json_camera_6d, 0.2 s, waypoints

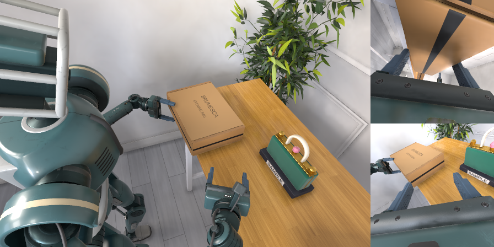R 128 154 641, 20 -47 86, 98 14 -16, 86. L -62 -56 1049, 94 27 -22, 4 -71 -70, 92. Base. Camera 777, -2 -68 -73
{"right": {"position": [0.128, 0.154, 0.641], "rotation": [0.042, -0.870, -0.491, 0.978, 0.136, -0.157], "gripper": 0.086}, "left": {"position": [-0.062, -0.056, 1.049], "rotation": [0.352, -0.650, 0.674, 0.038, -0.709, -0.704], "gripper": 0.092}, "base": [0.000, 0.000, 0.000]}

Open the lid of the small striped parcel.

{"right": {"position": [0.128, 0.153, 0.641], "rotation": [0.042, -0.871, -0.490, 0.978, 0.135, -0.157], "gripper": 0.086}, "left": {"position": [-0.063, -0.055, 1.051], "rotation": [0.353, -0.647, 0.676, 0.051, -0.708, -0.705], "gripper": 0.089}, "base": [0.000, 0.000, 0.000]}
